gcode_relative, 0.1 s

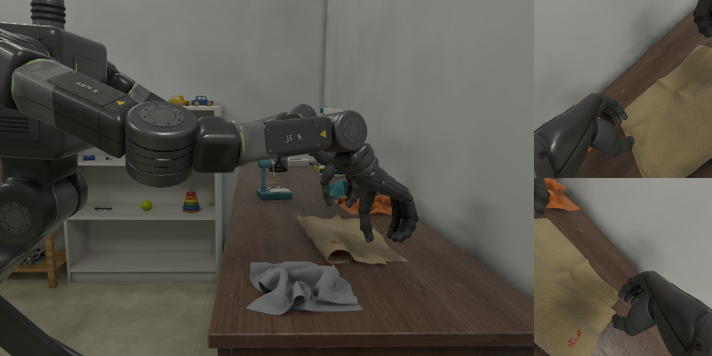R 684 -191 857, 0 0 -100, 97 26 1, 33, tips 15 23 124, 21 71 125, 4 70 125, -12 70 122, -28 73 109. L 658 70 856, -1 1 -100, -100 9 1, 33, tips 15 -23 124, 21 -71 125, 4 -70 125, -13 -71 122, -27 -72 109. Base. Camera 429 -964 1108, 5 98 -18, 100 -4 1

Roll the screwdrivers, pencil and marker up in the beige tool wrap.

T1 G91 G1 X-1.9 Y-1.2 Z-1.6 A0.1 B0.0 C-3.0 S26.8
T2 G91 G1 X-1.2 Y-1.1 Z-1.2 A0.0 B0.0 C0.0 S25.6
T2 M100 (thumb) -1.0 7.1 2.0
T2 M100 (index) 0.0 -3.4 1.0
T2 M100 (middle) 0.0 -0.6 1.0
